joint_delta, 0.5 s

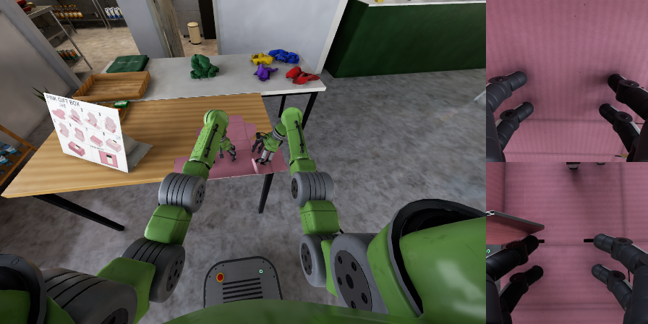R joints 8 14 64 18 71 -123 38, 600 -147 837, 0 47 -88, 100 1 1, 56, tips 18 -36 147, 18 35 147, -18 35 147, -18 -35 146. L joints -18 26 54 15 36 -112 -36, 627 29 821, 7 0 -100, 0 100 0, 83, tips 18 50 148, 18 -49 148, -18 -46 147, -18 45 147. Torso joints 638. Base. Camera 108 -10 1475, 59 -7 -81, -12 -99 0

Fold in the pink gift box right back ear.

R560543457520524483344499t500501500i500500500m500500500r500500500 L496468595466514455698492t500495499i500503499m500501500r500499500 B500500500
